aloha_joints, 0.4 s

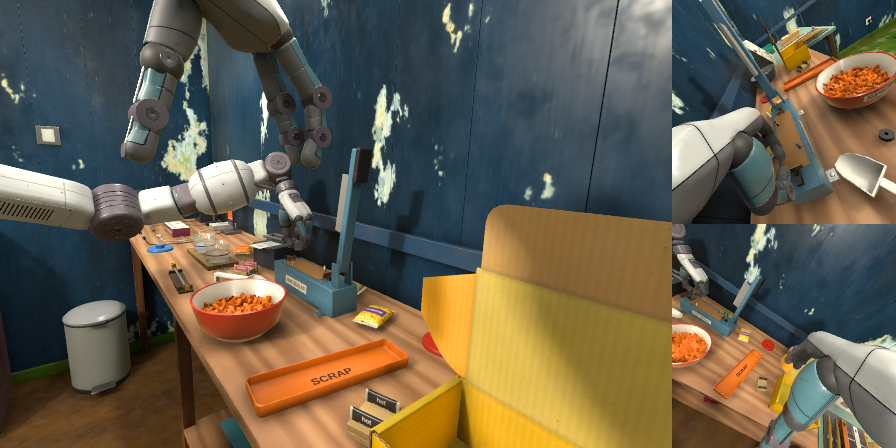R joints 112 78 -42 130 82 -95 47, 577 -352 359, 0 0 -100, 100 0 0, 119, tips 21 -14 152, 30 130 154, 6 130 155. L joints 101 22 -37 56 79 -92 -62, 929 157 101, 0 -1 -100, -11 99 -1, 5, tips 24 -38 133, 27 -72 135, 9 -54 92. Torso joints 309. Base. Camera 472 -652 345, 58 79 -18, 81 -59 2
[1.761, 0.377, -0.649, 0.971, 1.387, -1.605, -1.077, 0.04, 0.024, -0.038, 0.133, 0.027, -0.072, 0.135, 0.009, -0.054, 0.092, 1.946, 1.358, -0.736, 2.265, 1.426, -1.651, 0.828, 1.00, 0.021, -0.014, 0.152, 0.030, 0.130, 0.154, 0.006, 0.130, 0.155, 0.309, 0.000, 0.000, 0.000]

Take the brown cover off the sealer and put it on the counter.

[1.761, 0.377, -0.649, 0.971, 1.387, -1.604, -1.076, 0.01, 0.024, -0.043, 0.133, 0.027, -0.073, 0.135, 0.009, -0.054, 0.093, 1.946, 1.358, -0.736, 2.265, 1.426, -1.651, 0.828, 1.00, 0.021, -0.014, 0.152, 0.030, 0.130, 0.154, 0.006, 0.130, 0.155, 0.309, 0.000, 0.000, 0.000]
